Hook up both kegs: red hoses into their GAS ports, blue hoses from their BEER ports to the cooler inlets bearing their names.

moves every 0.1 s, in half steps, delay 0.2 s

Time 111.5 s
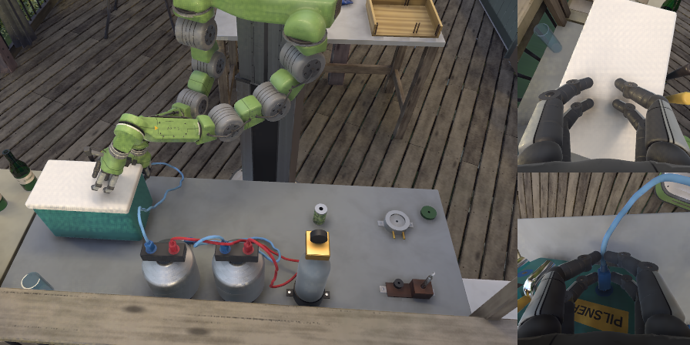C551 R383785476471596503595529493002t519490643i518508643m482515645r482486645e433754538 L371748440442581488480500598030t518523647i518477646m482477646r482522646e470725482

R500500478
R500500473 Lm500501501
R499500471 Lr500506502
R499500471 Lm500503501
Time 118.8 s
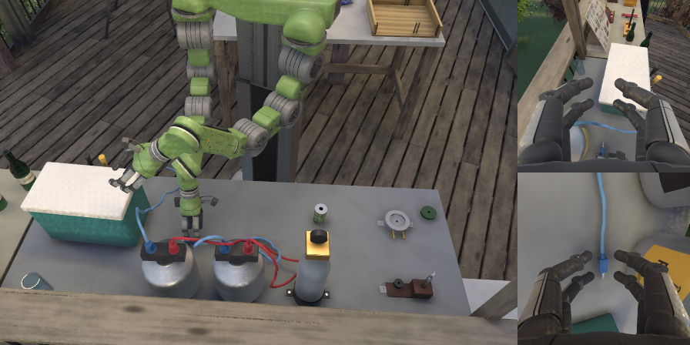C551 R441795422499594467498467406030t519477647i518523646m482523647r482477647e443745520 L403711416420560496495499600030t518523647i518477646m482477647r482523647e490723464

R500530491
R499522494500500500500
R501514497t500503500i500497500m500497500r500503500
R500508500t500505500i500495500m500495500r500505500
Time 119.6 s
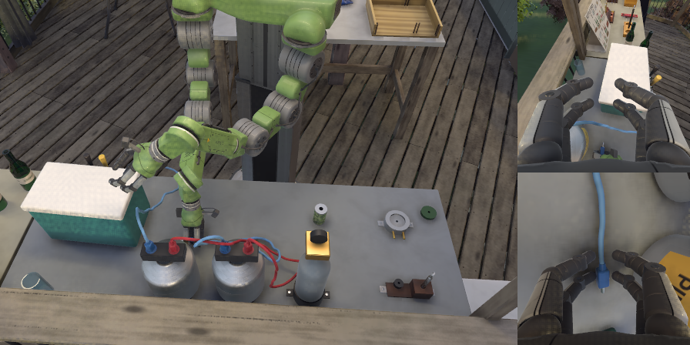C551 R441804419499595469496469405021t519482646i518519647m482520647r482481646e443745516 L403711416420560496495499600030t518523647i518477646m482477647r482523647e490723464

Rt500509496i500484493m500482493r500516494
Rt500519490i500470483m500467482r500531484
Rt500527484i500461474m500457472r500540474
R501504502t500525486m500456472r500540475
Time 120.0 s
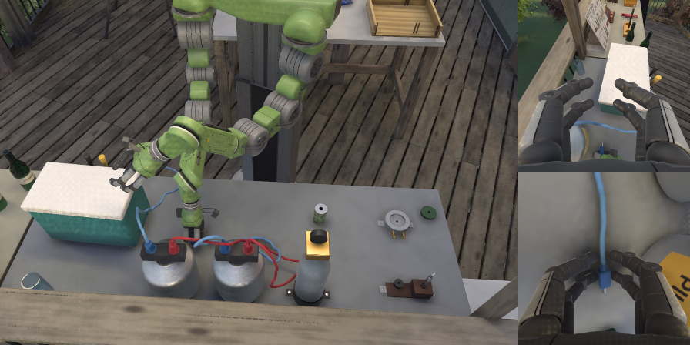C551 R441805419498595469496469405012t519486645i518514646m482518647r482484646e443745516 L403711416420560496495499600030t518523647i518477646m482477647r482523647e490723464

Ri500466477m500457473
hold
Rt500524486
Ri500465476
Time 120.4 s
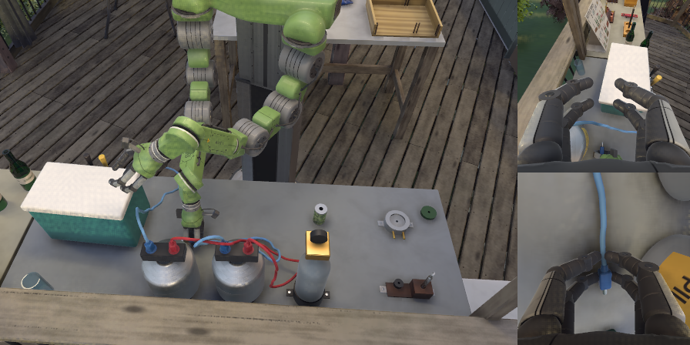C551 R441805419498595469496469405003t519490644i518509644m482516645r482486644e443746516 L403711416420560496495499600030t518523647i518477646m482477647r482523647e490723464

R502500504
R501496506
R500484513
R501464524
R501444540503498501500r500540474
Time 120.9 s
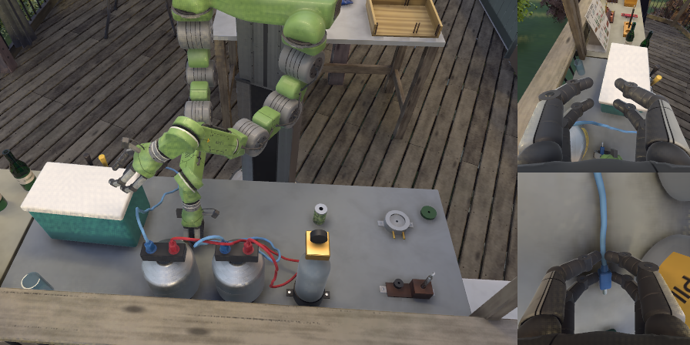C551 R441805419498595469496469405003t519490644i518509644m482516645r482486645e443746516 L403711416420560496495499600030t518523647i518477646m482477647r482523647e490723464

R498432557505498502500
R495426573508496503500
R492428581511494503500
R486432586514490506500
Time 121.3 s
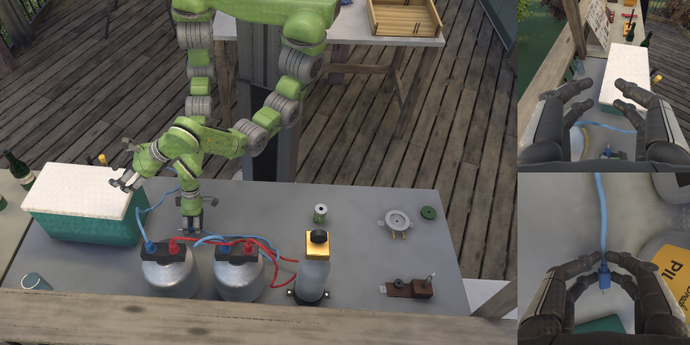C551 R440795427498595470497470405003t519490644i518509644m482516645r482486645e443744523 L403711416420560496495499600030t518523647i518477646m482477647r482523647e490723464

R477438591518486509500
R466446590518484509500e495484534
R454452585518484509500e491500525 Le499498498
R439460577517480511500e490502521
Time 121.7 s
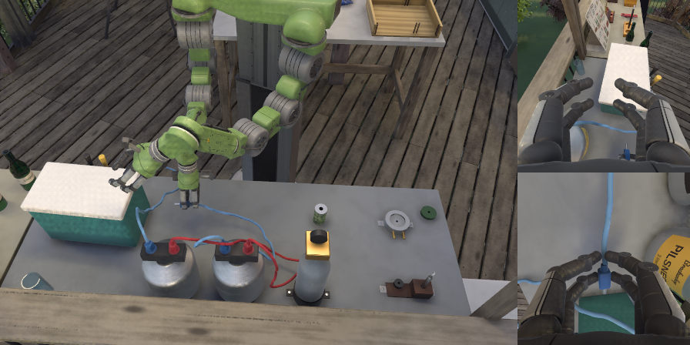C551 R437781445496598478505478402003t519490644i518509644m482516645r482486645e443740533 L403711416420560496495499600030t518523647i518477646m482477647r482523647e490723464

R421468566515476515500e490496519
R410480556513470516500e487500514 Le500496500
R404490550512464519500
R402498546513460520500
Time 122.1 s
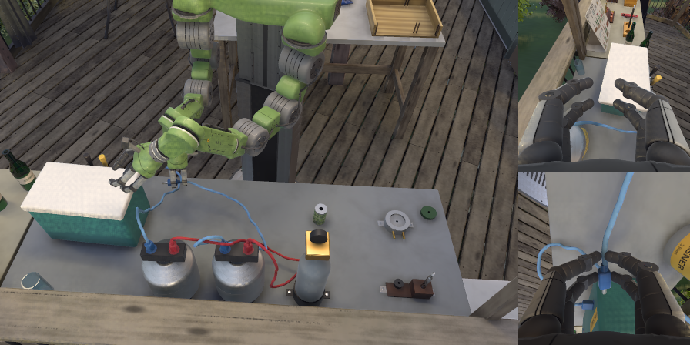C551 R425772461490599487520489403003t519490644i518509644m482516645r482486645e441740540 L402711416420560496495499600030t518523647i518477646m482477647r482523647e490722464

R405504547515456524500
R412508548515454524500e494518519
R419512553516454521500
R428514557515458517500
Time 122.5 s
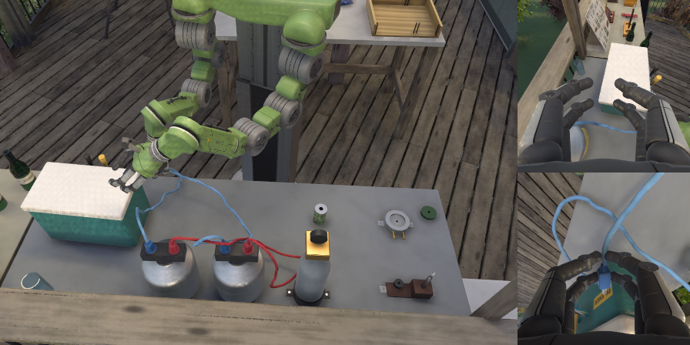C551 R404771471480598491548502412003t519490644i518509644m482515645r482486645e438744543 L402711416420560496495499600030t518523647i518477646m482477647r482523647e490722464

R436516558516462514500
R441516555516466510500
R444518554515470503500
R444520552514472497500
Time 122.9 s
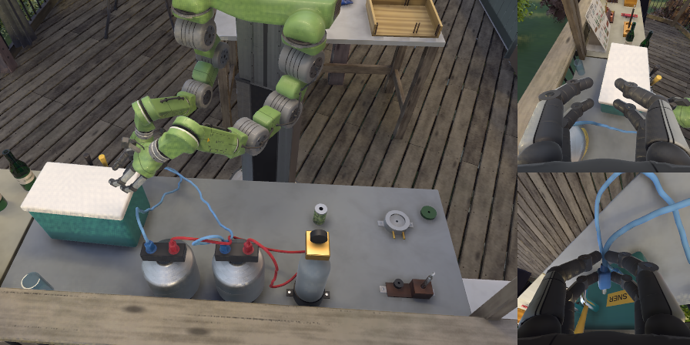C551 R387774483471595494572518433003t519490644i518509644m482515645r482486645e438749548 L402711416420560496495499600030t518523647i518477646m482477647r482523647e490722465

R443520550512472492500
R437518544511472487500
R433518537510472484500
R432516526508474480500
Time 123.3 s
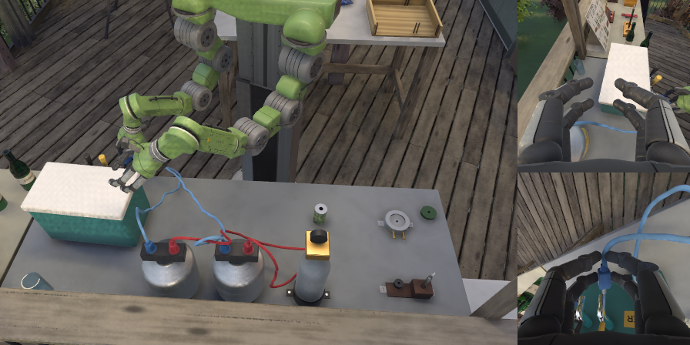C551 R375779494474596497585522452003t519490644i518509644m482515645r482486645e436752549 L402711416420560496495499600030t518523647i518477646m482477647r482523647e490722465

R431514515507474478500
R436508506503478480500
R448502500501482484500
R465498498500488491500
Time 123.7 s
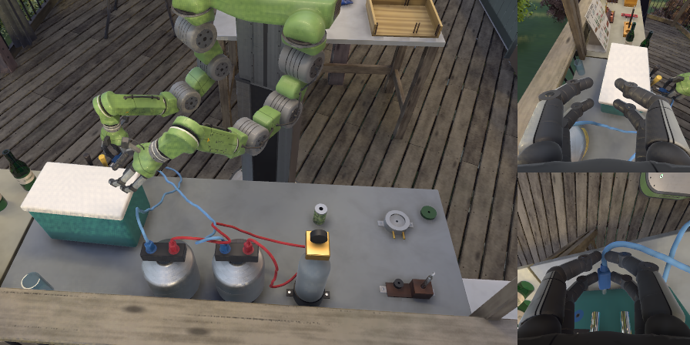C551 R361783499489599499595510471003t519490644i518509644m482515645r482486645e424749544 L402711416420560496495499600030t518523647i518477646m482477647r482523647e490722465

R481498498500494496500
R496498500
R500496500501498502500e499490498 Le499500498
hold
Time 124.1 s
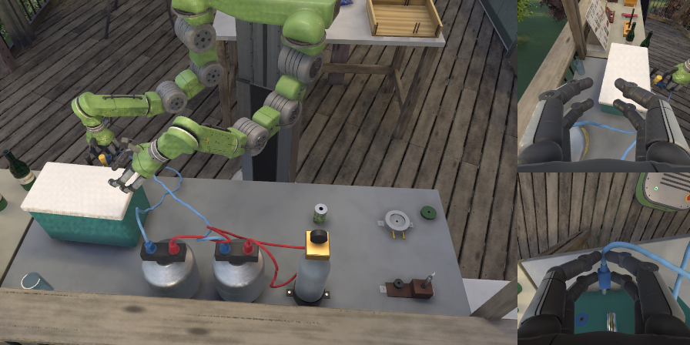C551 R352784499499600499598501480003t519490644i518509644m482515645r482486645e414745540 L402711416420560496495499600030t518523647i518477646m482477647r482523647e490722465

hold
R503500501
hold
L502498504
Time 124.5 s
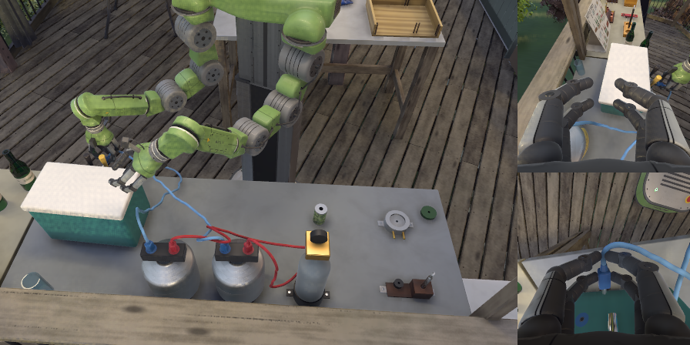C551 R352784499498600500598502480003t519490644i518509644m482515645r482486645e414744540 L402711416420560496495499600030t518523647i518477646m482477647r482523647e490722465

R498498501 L498498505
R492498497499498498500 L488500511498498501500
R481498494498496496500 L470502520499496503500
R469498489498496496500 L453508531499494503500
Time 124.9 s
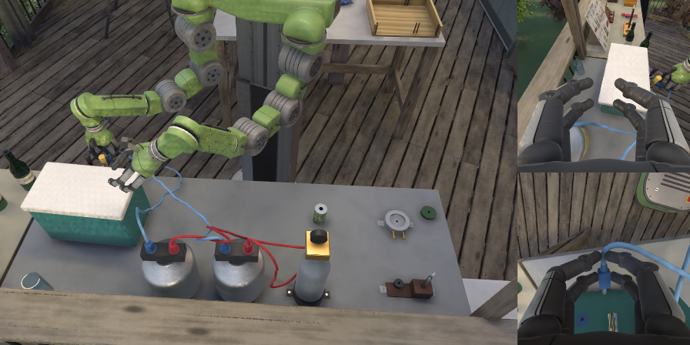C551 R351784499498600500598501480003t519490644i518509644m482515645r482486645e414744540 L402711416420560496495500600030t518523647i518477646m482477647r482523647e490722465

R460500484499496494500 L434514543499490503500
R457500482499494494500 L421522552497488504500
R459500478499494494500 L415528558498488505500
R464500474500494496500 L415534558498488505500
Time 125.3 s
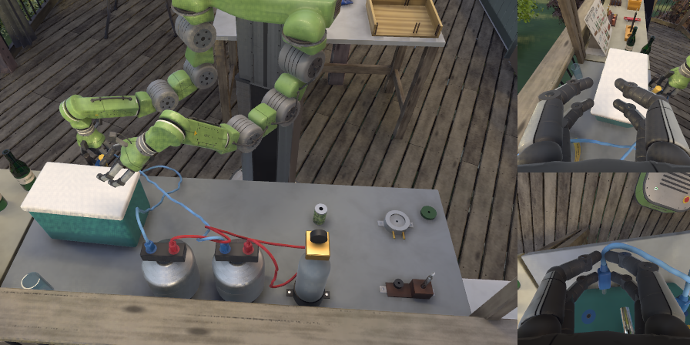C551 R344784495503600499599497483003t519490644i518509644m482515645r482486645e407742536 L390714423420559491489500599030t518523647i518477646m482477647r482523647e485724470

R468500469498494496500 L419540556498488505500
R472500467498494496500 L422546554498488505500
R477502469498496496500 L423552551499488507500
R484500474498496496500 L424558549499488507500
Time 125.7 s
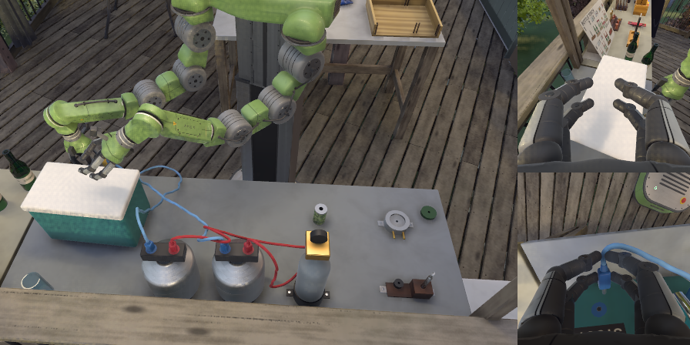C551 R336785489508600499599492487003t519490644i518509644m482515645r482486645e398737531 L371722435419556484481501598030t518523647i518477646m482477647r482523647e478728479

R493500483 L428566544499488507500
R498498492 L435570536498488505500
L449570527498490505500e479514524
L462564518498492505500e484514517
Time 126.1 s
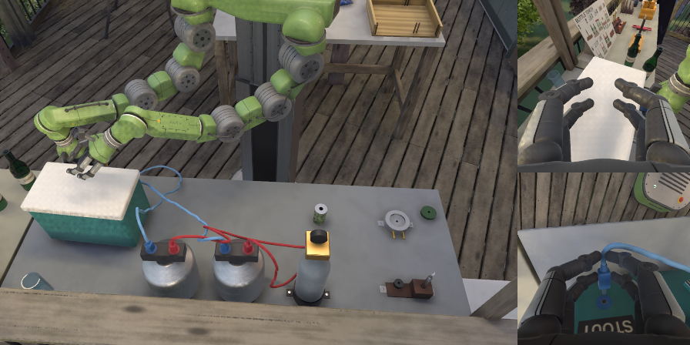C551 R333786484511599499599489489003t519490644i518509644m482515645r482486645e392733526 L354735444418553476472500596030t518523647i518477646m482477647r482523647e472731488

L476556510498494505500e490510512
Re497496499 L487540505499496503500e494506505
L498532501
L503532501
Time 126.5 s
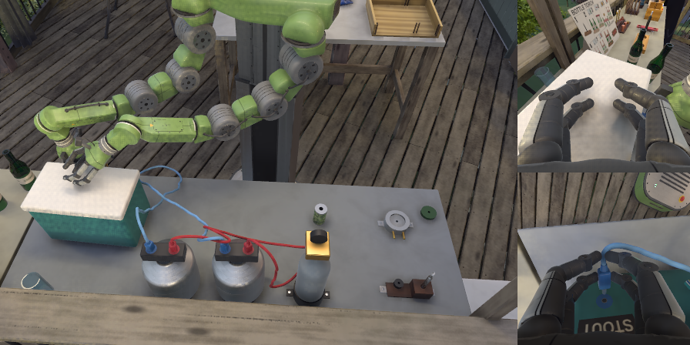C551 R333785484510599498599490489003t519490644i518509644m482515645r482486645e392734526 L346748448418550472467500594030t518523647i518477646m482477647r482523647e468733492

L504540500
L504548500
L504554498
L504556498
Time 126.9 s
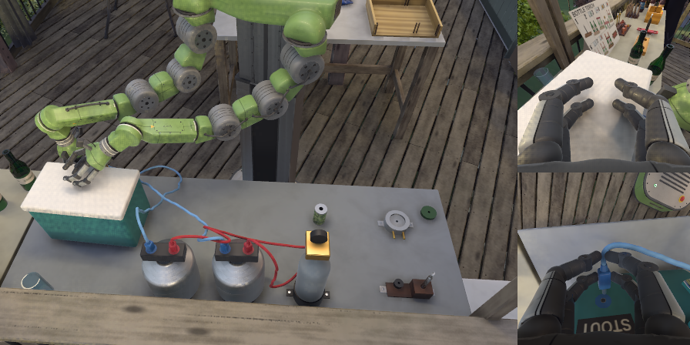C551 R334785484510599498599490489003t519490644i518509644m482515645r482486645e392733526 L345748448417547471467500594030t518523647i518477646m482477646r482522646e468734492

L504558498
Rt500524486 Lr500502501
Lm500501501r500502502
hold
hold
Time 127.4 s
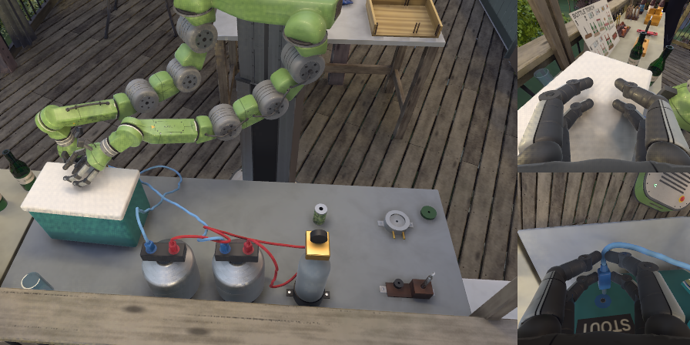C551 R334785484510599498599490489003t519490644i518509644m482515645r482486645e391733526 L345748448417546470467500594030t518523647i518477646m482476646r482522646e468734492

R496502497
R495502494 Lr500503502
R494502489
R494502488502498499500
R494502488 Lm500502502
R495504487
R495502487 Lr500504503
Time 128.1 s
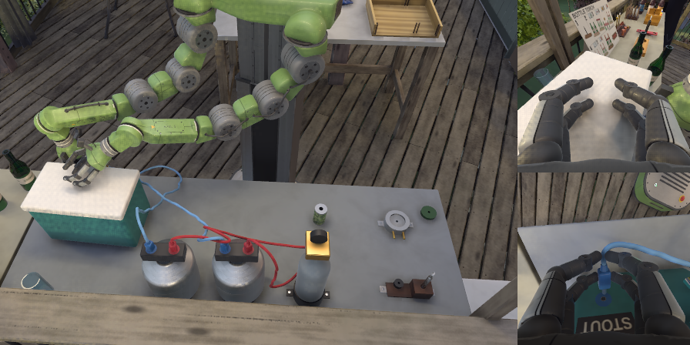C551 R333785483510599499599490490003t519490644i518509644m482515645r482486645e390732525 L345748448417546470467500594030t518523647i518477646m482476646r482522646e468734492

R495502487
R495502487
R495504487 L502560499
R495504487
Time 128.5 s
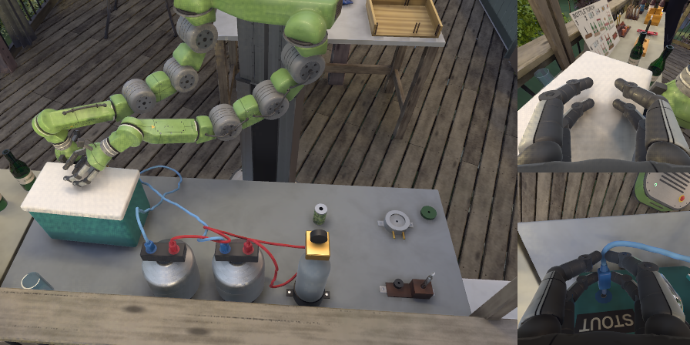C551 R333785481510599499599490490003t519490644i518509644m482515645r482486645e389731523 L346748448417547470467500594030t518523647i518477646m482477647r482523647e468734492

R495502487 Lm500501500
R495504487 Lr500504501
R496504484 Lm500501500r500505501
R497502481
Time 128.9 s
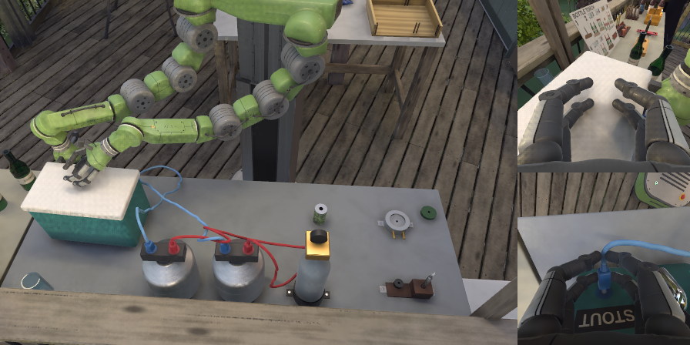C551 R332785479510599499599490490003t519490644i518509644m482515645r482486645e389730521 L346748448417546470467500594030t518523647i518477646m482477647r482522647e468734492

R496502479
R497504481 Lr500506502
R496502479 Lr500506502
R496502475
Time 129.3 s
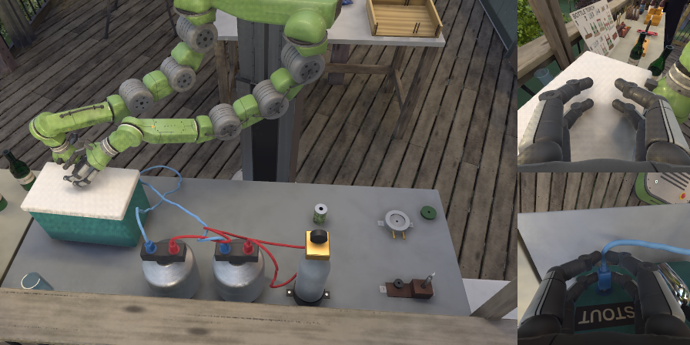C551 R332785477510599499599490490003t519490644i518509644m482515645r482486645e388729520 L346748448417546470466500594030t518523647i518477646m482476647r482522646e468734492

R497502472 Lm500502500r500507502
R496502471 Lm500503500
R496502466 Lr500508502
R495504469 Lm500504500r500509502
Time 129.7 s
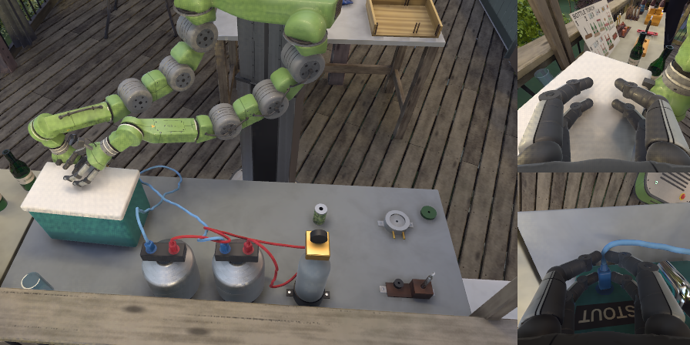C551 R332785476510599500599490490003t519490644i518509644m482516645r482486645e387728519 L345748448417546470466501594030t518523647i518477646m482475647r482521646e468734492

R496504466r500540474
R498504465 Lm500506499r500509502
R497504463 Lm500508499
Lr500510503
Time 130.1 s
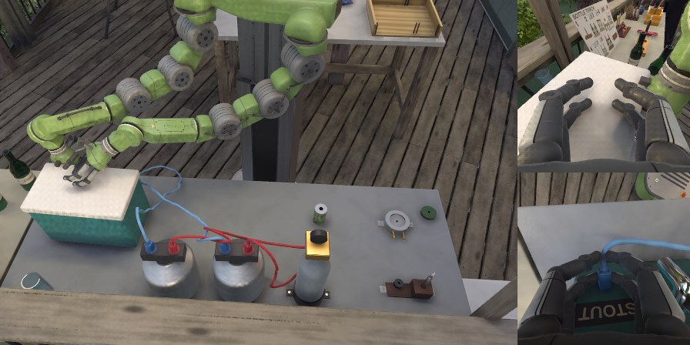C551 R331785474510599500599490490003t519491644i518509644m482516645r482486645e387727518 L345748448417546470466501594030t518523647i518477646m482473647r482521646e468734492

R500504473 Lm500510498r500511503
R501504479 Lm500512498
R501504484 Lm500513497r500512503
Lm500514497
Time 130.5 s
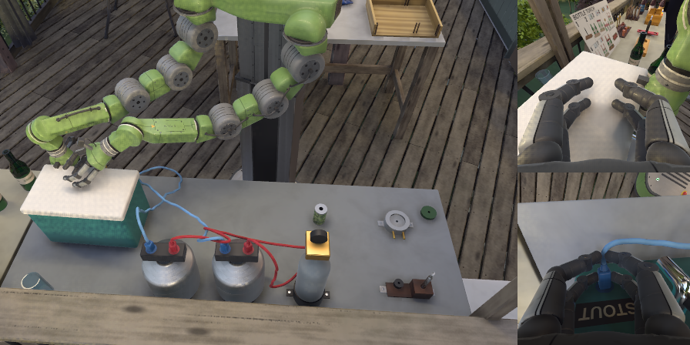C551 R331785473510599499599490490003t519490644i518509644m482516645r482486645e386726517 L345748448417546469466502594030t518523647i518477646m482472648r482521646e468734492

Lm500514497
Lr500512503
Lr500514503
R503504487 Lm500504499
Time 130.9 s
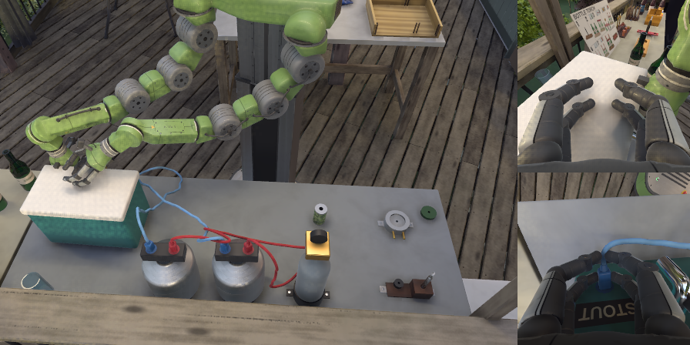C551 R331785472510599499599490490003t519490644i518509644m482516645r482486645e386726517 L345748447416546470466500594030t518523647i518477646m482480646r482521646e468734492

R503504494 Lr500515504
R504504498 Lm500502499
R504504503 Lm500501500r500515504
R502504504 Lr500516504
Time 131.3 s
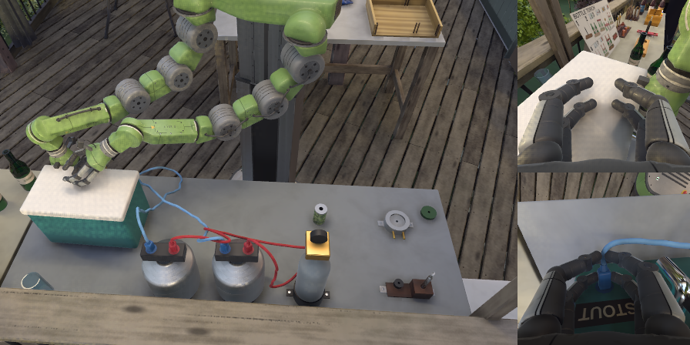C551 R331785472510599499599490490003t519490644i518509644m482515645r482486645e387727517 L345748447416546470466500594030t518523647i518477646m482482646r482521646e468734492

Lm500499501
Lm500498501r500516504
Lm500497501r500516504
R498502501500500500500 Lm500496501
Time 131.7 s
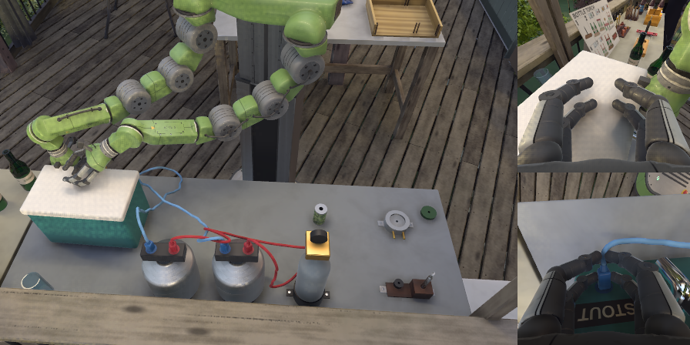C551 R331785473510600499599490490003t519490644i518509644m482515645r482486645e387727518 L345748447416546471467500594030t518523647i518477646m482482645r482521646e468734492

Lm500495501r500517504
Lm500494502
R498502501 Lm500493502r500518504
Lm500493502
Lm500492503r500519505
R498502501 Lm500492503
Lm500492503
Lr500520504
Rt500521488i500468479m500461477r500537477
Rt500508496i500484492m500478490r500521490
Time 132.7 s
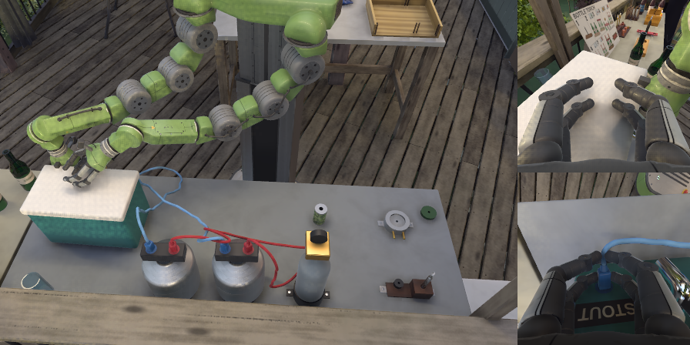C551 R331785473510600499599490490003t519490644i518509644m482515645r482486645e387727518 L346748447416546470467500594030t518523647i518477646m482477647r482522647e468734492

Rt500493501i500506500m500499499r500500499
Rt500487503i500514502m500508501r500492501 Lr500521503
Rt500485503i500516503m500509501r500491501
Rt500490502i500514503m500509501r500492501
Rt500497501i500505501m500503501r500496501 Lr500522503
Rt500501500i500500499r500499500
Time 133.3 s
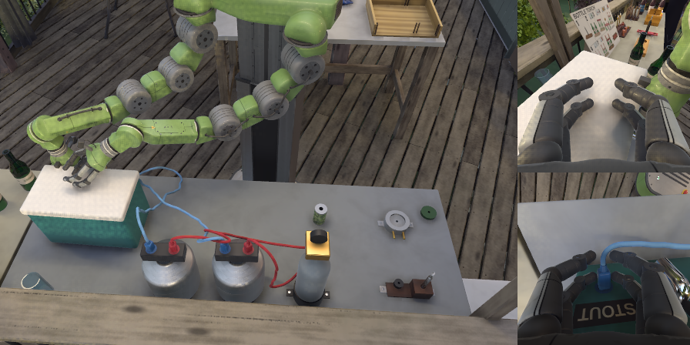C551 R331785473510600499599490490024t519479646i518519646m482520646r482480646e387727518 L346748447416546470466500594030t518523647i518477646m482476647r482522647e468734492

R498500501i500498500r500501500 L502556504
R500498504m500499500 L500552504m500496501r500522503
R499488512 L501536506
R498474522 L503514505r500522503
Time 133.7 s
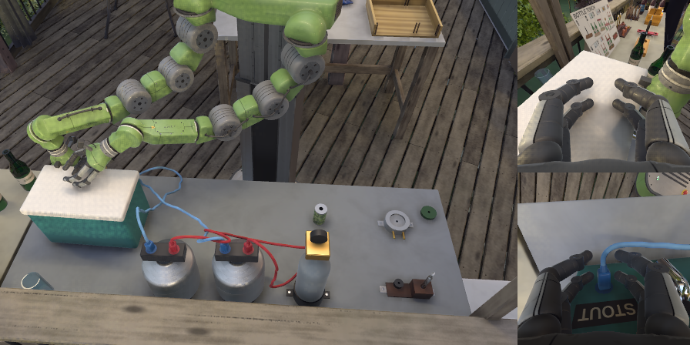C551 R331785473510600499599490490031t519477647i518524646m482524647r482476647e387727518 L346748447417547470466500594030t518523647i518477646m482477647r482522647e468734492

R497456533495500498500 L510486506
R501446545487500500500 L520456508m500499501r500515502
R505442558477500503500 L538430512m500503499r500501500
R511444569466500504500 L559428514m500504499r500485498
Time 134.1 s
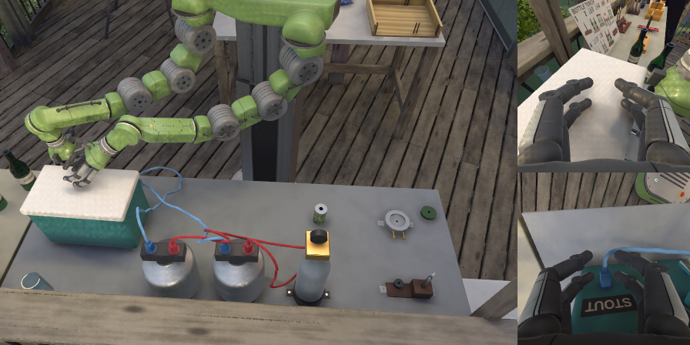C551 R330778478510599496599490490030t519477647i518523647m482524647r482477647e388727522 L346746448419550471467500594030t518523647i518477646m482473648r482540650e468733492

R512452566462500504500 L572436517r500482497
R509464556465498502500 L576444517r500485497
R505478540474498502500 L570454513
R500488522485500501500 L556464509
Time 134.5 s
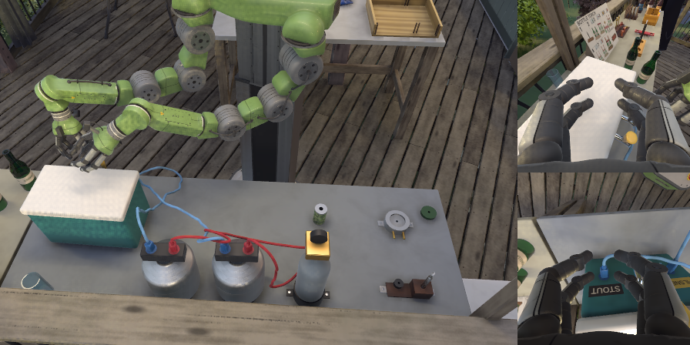C551 R331767491506596472599491492030t519477647i518523647m482524647r482477647e394731536 L358732451418550471467500594030t518523647i518477646m482476647r482528648e473735493

R501494511493500499500 L541474506
R502498504497500499500 L525484505
L515492503
hold
